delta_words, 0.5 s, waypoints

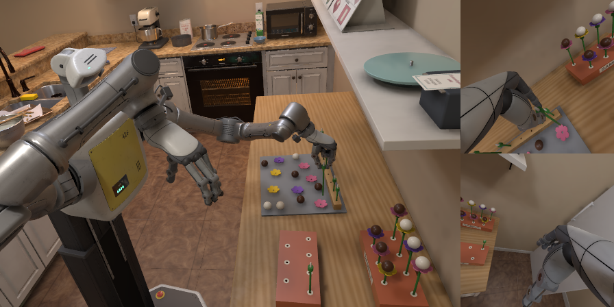R -123 428 577, 0 100 0, 81 0 -59, 104, tips 9 -10 133, 25 112 135, 7 113 135, -11 113 131. L 270 752 1058, 0 100 0, -99 0 11, 3, tips 16 -37 134, 18 -63 136, 7 -49 68, -12 -46 60. Base. Camera 1776, -6 53 85, 99 11 0

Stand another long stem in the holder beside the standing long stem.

R right 0 tipaway 0t500500500i500500500 L left 63 up 7 near 181 cw 14 close 3t502482494i502517494m500500500r500500500 B500500500
